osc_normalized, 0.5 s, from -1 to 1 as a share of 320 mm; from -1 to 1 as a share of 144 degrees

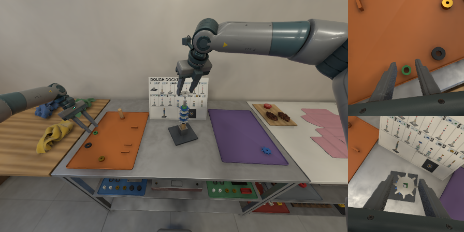R 664 -37 310, 39 16 -91, 38 -92 0, 57. L 644 523 59, -11 -41 -91, -97 25 0, 42. Base. Head 1 40. Camera 142 4 588, 77 2 -64, 2 -100 0

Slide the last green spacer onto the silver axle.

[-0.001, -0.003, -0.033, 0.000, 0.000, 0.000, 0.19, 0.008, 0.001, -0.069, 0.000, 0.000, 0.000, 0.35, 0.000, 0.000, 0.000, 0.000, 0.000]
